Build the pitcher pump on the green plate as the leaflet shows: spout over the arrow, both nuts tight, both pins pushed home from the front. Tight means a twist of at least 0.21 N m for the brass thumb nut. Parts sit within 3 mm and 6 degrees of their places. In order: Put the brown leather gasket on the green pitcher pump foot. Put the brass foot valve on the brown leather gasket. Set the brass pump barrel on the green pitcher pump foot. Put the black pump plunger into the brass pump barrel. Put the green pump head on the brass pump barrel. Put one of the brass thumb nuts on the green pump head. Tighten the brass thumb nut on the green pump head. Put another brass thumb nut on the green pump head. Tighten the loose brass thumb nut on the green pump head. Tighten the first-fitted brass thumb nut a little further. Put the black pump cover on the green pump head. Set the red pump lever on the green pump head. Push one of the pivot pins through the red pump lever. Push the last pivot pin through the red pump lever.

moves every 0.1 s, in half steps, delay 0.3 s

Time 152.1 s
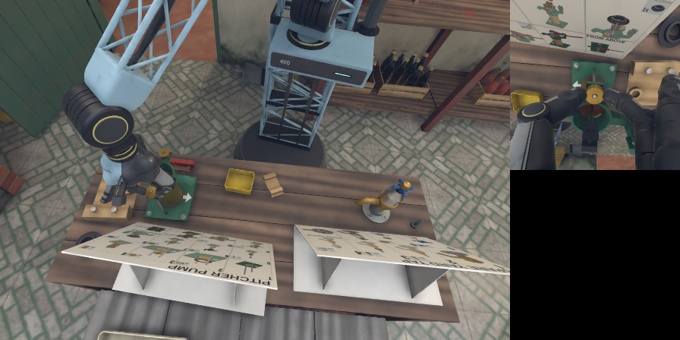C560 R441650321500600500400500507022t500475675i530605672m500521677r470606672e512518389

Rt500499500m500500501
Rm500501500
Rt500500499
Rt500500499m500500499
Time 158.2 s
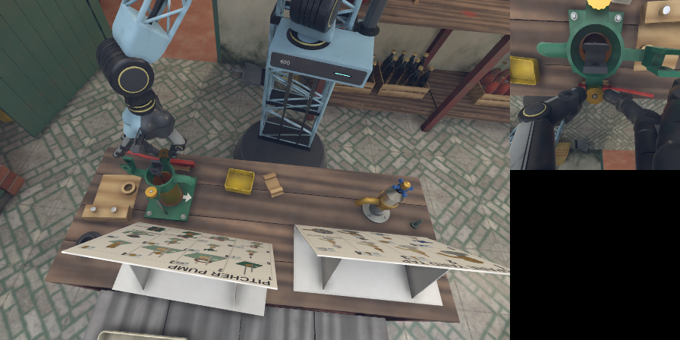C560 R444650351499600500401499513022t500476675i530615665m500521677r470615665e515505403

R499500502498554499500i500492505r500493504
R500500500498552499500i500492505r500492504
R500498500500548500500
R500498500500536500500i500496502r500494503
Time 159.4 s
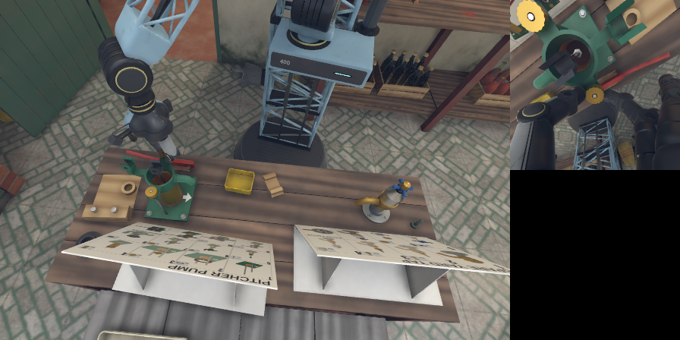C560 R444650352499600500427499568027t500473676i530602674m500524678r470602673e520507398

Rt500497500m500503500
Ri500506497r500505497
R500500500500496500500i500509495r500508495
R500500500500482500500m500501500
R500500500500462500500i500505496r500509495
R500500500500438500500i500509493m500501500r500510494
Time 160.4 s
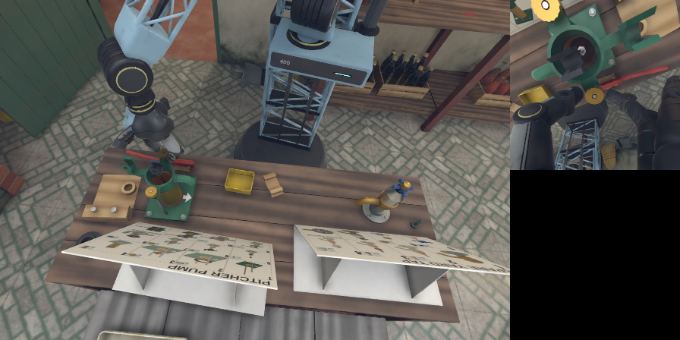C560 R444650351499600500409499542034t500470675i530612667m500528678r470617664e517506402

R500500500500490500500t500505500m500494500
R500498500t500502500m500494500
Rt500505498i500505495m500491497r500501499
R500500500t500515494i500502498m500476489r500498502
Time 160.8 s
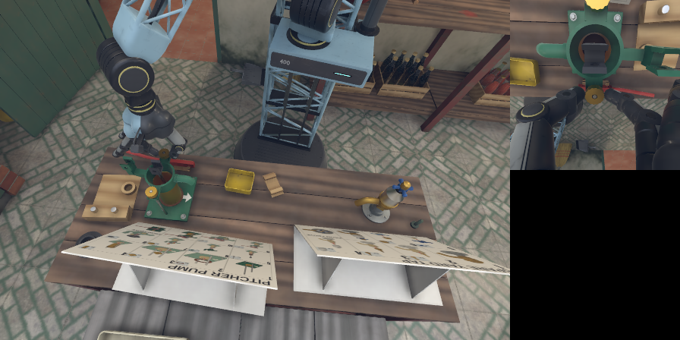C560 R444650351499600500401499510027t500473676i530619662m500523679r470623658e515505404

Rt500525489i500498501m500463480r500494505
Rt500527488i500495504m500461478r500491507
Rt500527488i500495504m500460479r500491507
R500498500500506500500i500497502r500494504
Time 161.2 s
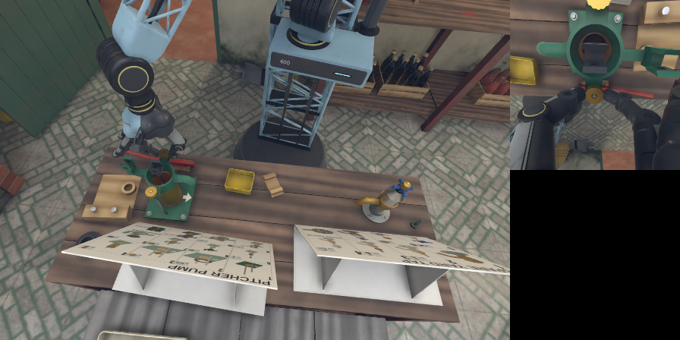C560 R444650351499600500401499510023t500475676i530617663m500521678r470622660e515505404

R500498500500516500500i500498502r500497502
R500498500500530500500i500498501
R500498500500540500500
R500498500500550500500
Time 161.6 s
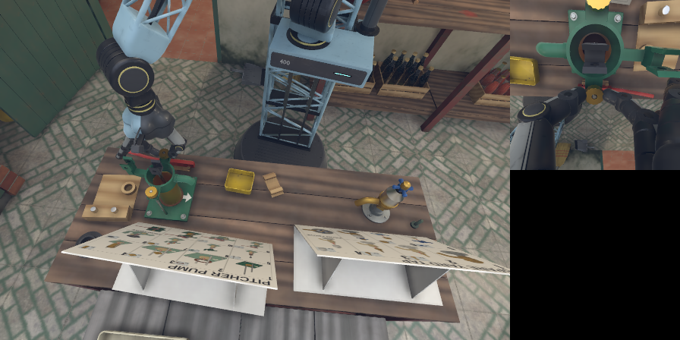C560 R444650351499600500401499513022t500475675i530610669m500521678r470608670e515505403

R500498500500554500500
R500498500500554500500
R502498501498548499500
R502498501498538499500
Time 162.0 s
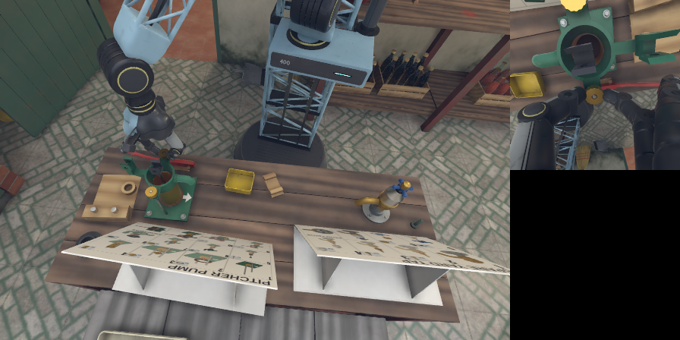C560 R444650351499600500408499540022t500475675i530604673m500521678r470606672e518506400

R500498500500526500500t500521492i500503498m500469486r500502499
R500498500t500507498i500501499m500489496r500501500
R500498500500506500500t500499500i500501500m500499500
Rm500499500
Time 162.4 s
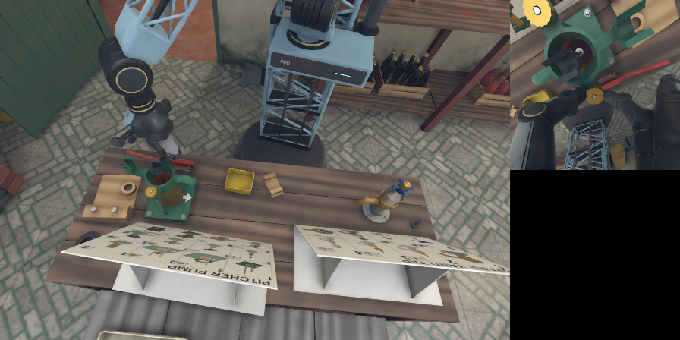C560 R444650352499600500424500565022t500475675i530603673m500521678r470606672e520507398

Rt500499500m500500499
Ri500501499m500500499
Rt500497499i500502499m500503499r500503498
Rt500494500i500509494m500506500r500508494
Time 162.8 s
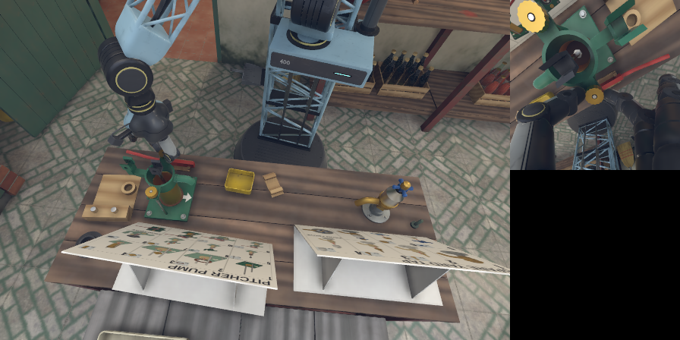C560 R444650352499600500426499567027t500473676i530603673m500523679r470605672e520507398

Rt500494500i500514491m500506500r500507495
Ri500512491m500504500r500513490
R500500500500498500500i500507494m500501500r500512491
R501500498500482500500i500509493
R501500498500462500500t500498500i500507494
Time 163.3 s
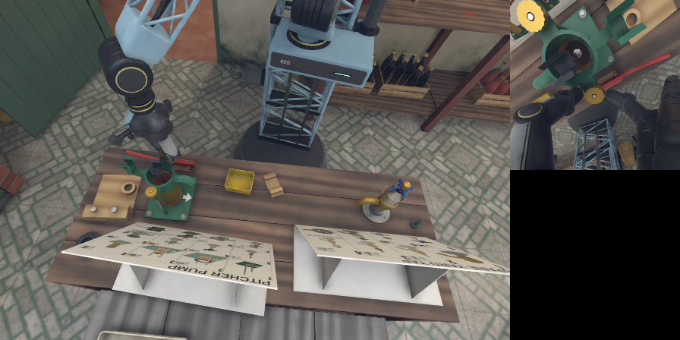C560 R444650352499600500426499568037t500468675i530613667m500529678r470608670e520507398

R500500500500438500500t500500501r500505496
R499498502500424500500t500501500m500499500r500509492
R498498499500428500500t500504500i500501499m500495500r500508493
R498500499500446500500t500505500i500501499
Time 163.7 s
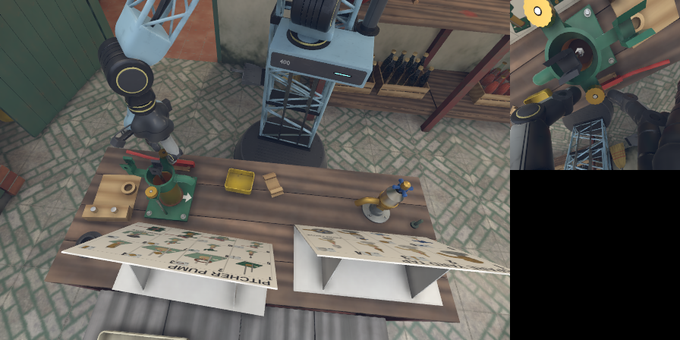C560 R444650351499600500416499554040t500466676i530623659m500529678r470616664e518506400

R500500500500470500500t500505500m500495500
Rt500505500m500495500
Rt500505500m500495500
Rt500505500m500495500
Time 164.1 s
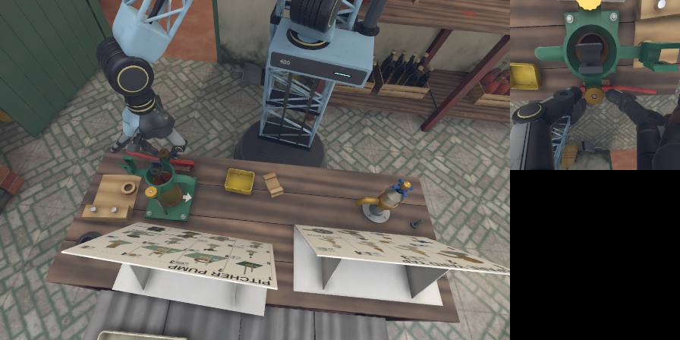C560 R444650351499600500401499512032t500470676i530624657m500525678r470622659e515505404

Rt500504499i500499501m500493498
Rt500514495i500494505m500478491r500499501
Rt500523490i500493506m500464482r500495504
Rt500526488i500492506m500460479r500492507
R500500500500508500500t500527488i500492506m500460479r500491507
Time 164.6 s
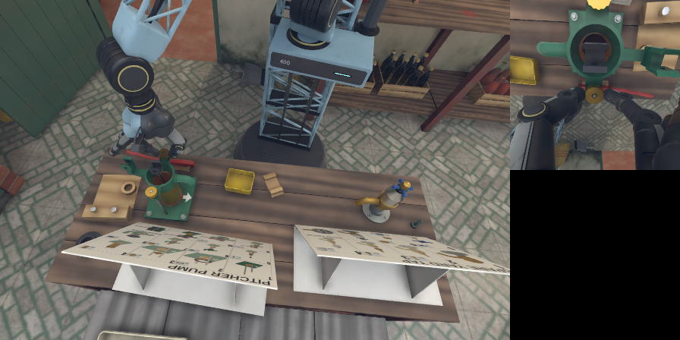C560 R444650352499600499400499510025t500474676i530624657m500522678r470622659e515505404

R500500500500516500500t500526489i500492506r500492506
R500500500500530500500i500492505r500492505
R500500500501540498500i500492505e506502492
R500500500501550498500i500492505r500495503
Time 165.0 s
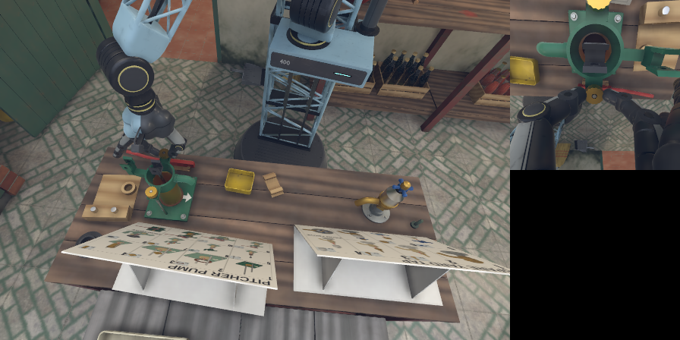C560 R444650352499600500401499513022t500475675i530614665m500521678r470614666e515505403

R501500503500554500500i500492505r500493504
R504500506500554500500i500492505
R504500506500550500500
R505500504501538498500r500497502
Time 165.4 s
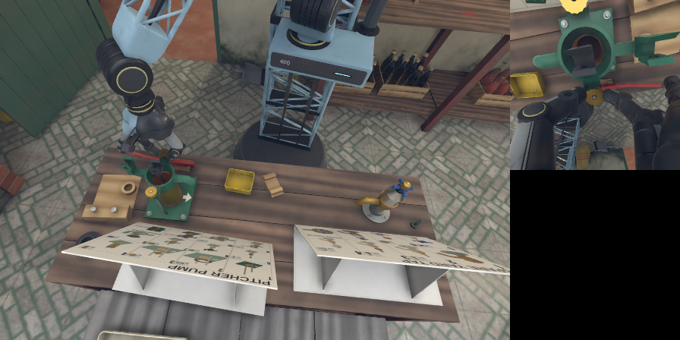C560 R443650351500600500408500540022t500475675i530605671m500520677r470606671e517506401

R503500504501526498500
R501500503500514500500
Ri500500499r500500499
hold
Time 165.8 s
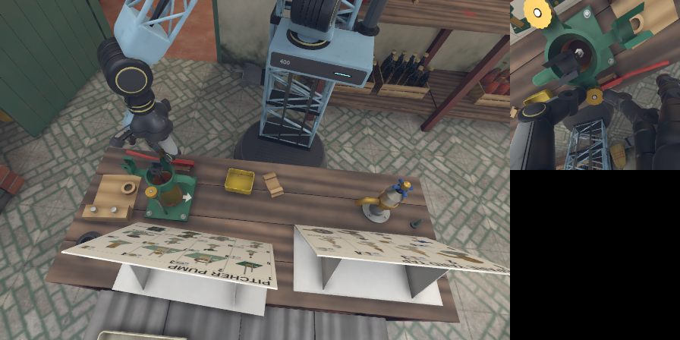C560 R444650351499600500424500565022t500475675i530598675m500521678r470600674e519507399

Ri500499500r500500499
Ri500497501r500496502
Rt500513495i500498501m500478491r500498501
Rt500499500i500501500m500499500r500501500
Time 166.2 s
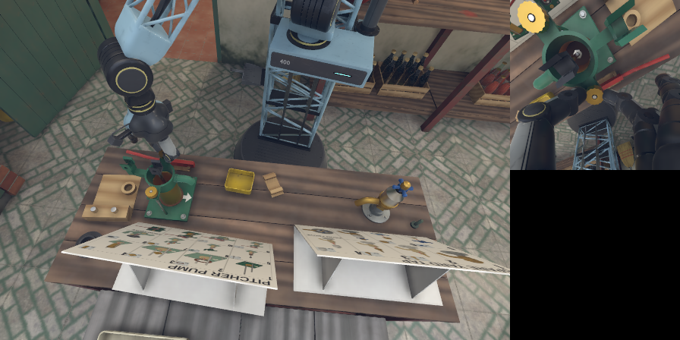C560 R444650351499600500426499567022t500475675i530597675m500521678r470599674e520506399

Rm500501500r500502499
R502500501
Rt500500499
Rt500499500m500500499
Rt500495500i500501499m500504500r500502499
Rt500494501i500514492m500506500r500514492
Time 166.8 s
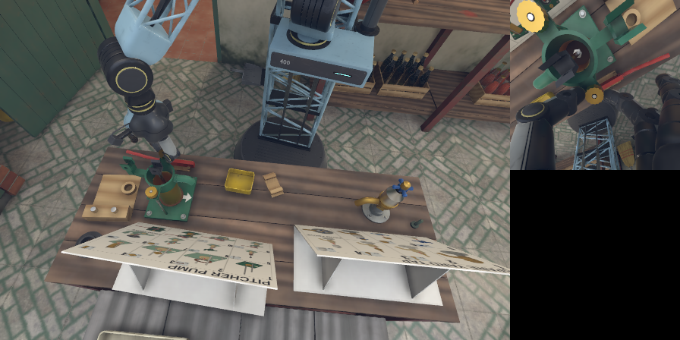C560 R444650352499600500427499568028t500473675i530598675m500524678r470599675e520506399

Ri500517490m500506500r500518489
Ri500516490m500503500r500516489
R500500500500490500500i500513490r500513490
R500500500500474500500t500497500i500510492r500509493
R498500499500450500500t500499500i500507494r500506495
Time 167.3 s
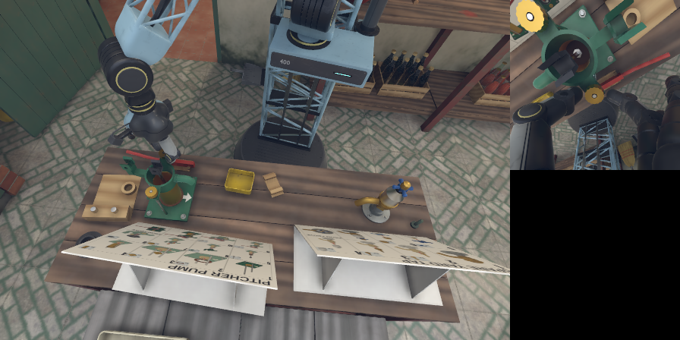C560 R444650352499600500427499568038t500468676i530613666m500529678r470615665e520506399

R498500499500428500500t500501500i500504496
R498500499500422500500t500504500m500497500
R500500500500436500500t500505500m500495500r500502498
R500500500500458500500t500505500i500501499
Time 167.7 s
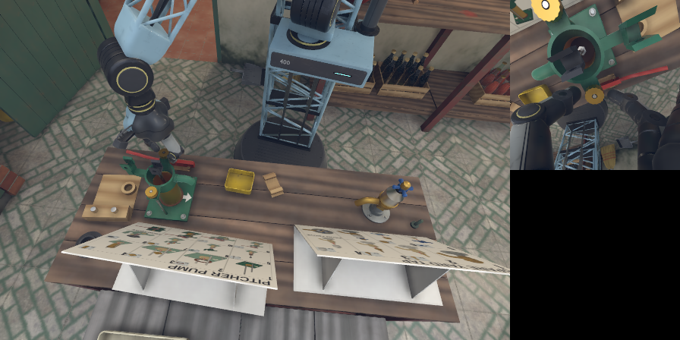C560 R444650351499600500409499542039t500467676i530623658m500529678r470622659e517506401

Rt500505500m500495500
Rt500505500m500495500
Rt500501500m500495500
Rm500499500
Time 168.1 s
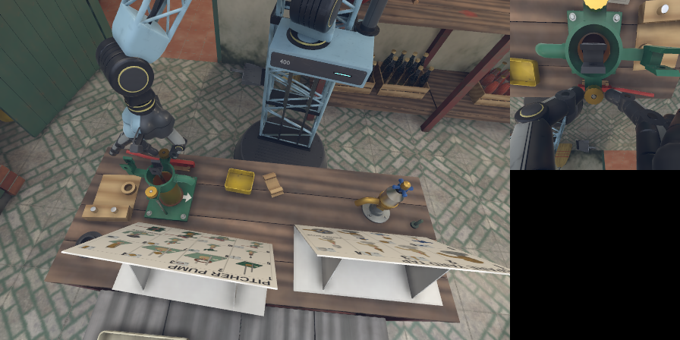C560 R444650351499600500400499510029t500472676i530624657m500524678r470621660e514505404

Rt500510497i500498502m500486495r500502498
Rt500521492i500495504m500471487r500498501
Rt500529487i500493506m500461479r500495504
R500498500500510500500t500527488i500492506m500462480r500493505
R500498500500526500500t500528488i500492506m500462480r500495504
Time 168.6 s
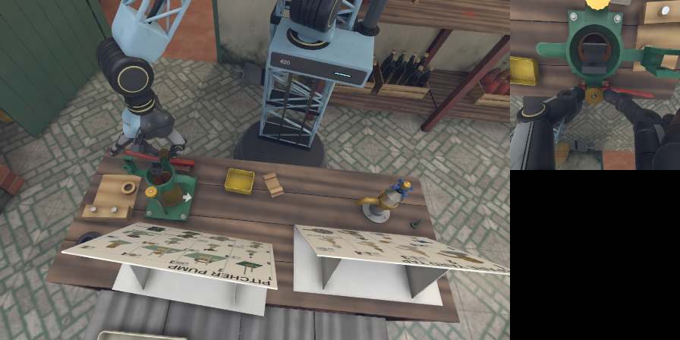C560 R444650351499600500401499510023t500474676i530622659m500521678r470619662e514505404

R499498502500540500500i500492506r500497502
R499498502500546500500i500492505
R500498500500538500500i500492505r500499500
Ri500492505m500461480r500501499
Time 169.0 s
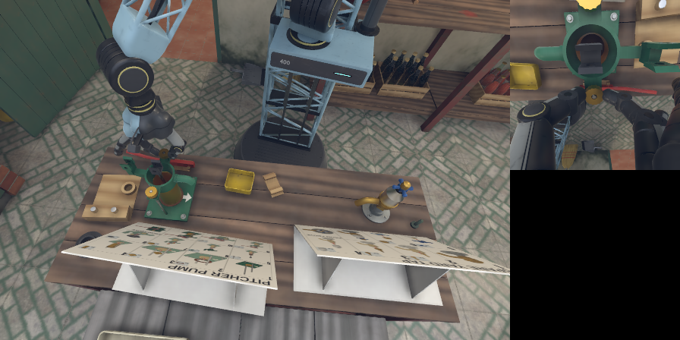C560 R444650351499600500403499525022t500475675i530613666m500521677r470609670e515505403

Ri500492505
R502498505501502498500t500526489i500492504
Ri500492504
hold
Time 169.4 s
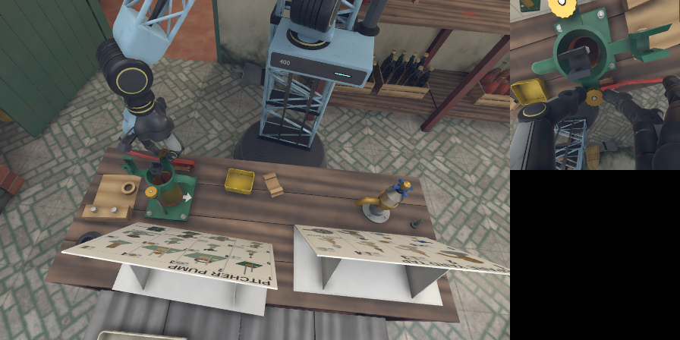C560 R443650351499600500409499540022t500476675i530603672m500521677r470603673e517506401

R502498505500504500500
R502500505500518500500
R502498505500536500500
R504498506500544500500
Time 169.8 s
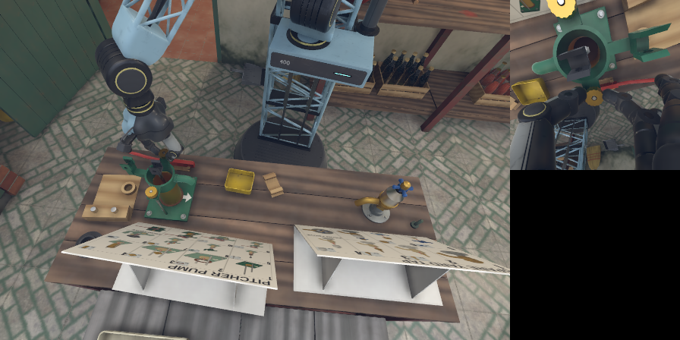C560 R443650351499600500409500541022t500476675i530596676m500520677r470603673e517506401

R504498506501544498500
R504498506501530498500
hold
hold
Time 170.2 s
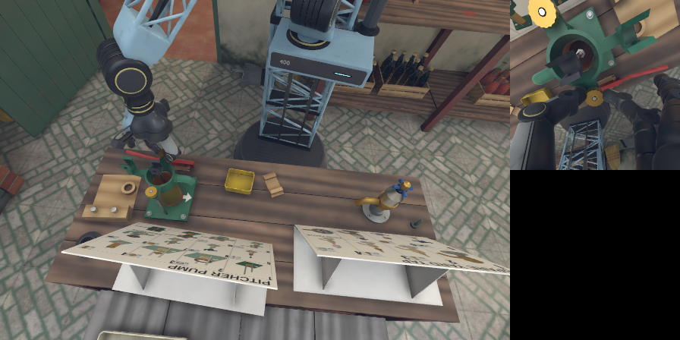C560 R443650351499600500423500563022t500475675i530595676m500521677r470603673e519506399

Rt500520492m500470486r500504498
Rt500507498m500489497r500501499
Rt500499500m500500501r500499500
Rm500501500r500499501
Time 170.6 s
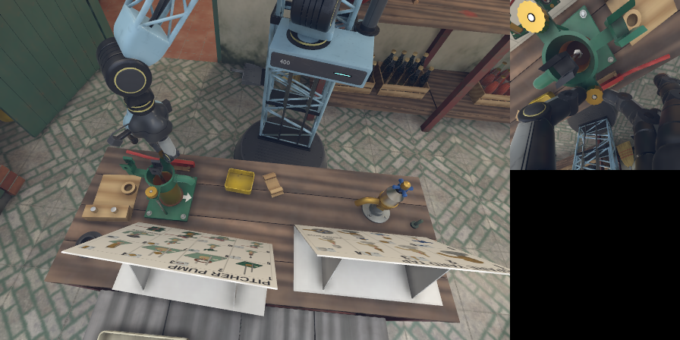C560 R444650351500600500426500567022t500475675i530595676m500521677r470604673e519507398

hold
Rt500500499m500500499
Rt500498499i500504498m500503499r500502499
Rt500495500i500512494m500506500r500508494
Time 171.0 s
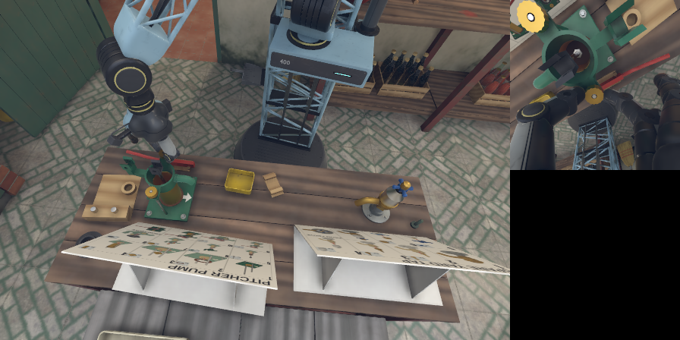C560 R444650352500600500426500568027t500473676i530595676m500523678r470604673e520507398

Rt500494500i500517491m500506500r500514490
Rt500496500i500516490m500504500r500510493
R500500500t500497500i500515489m500501500
Rt500498501i500512490r500510492
Rt500498501i500509493r500509493
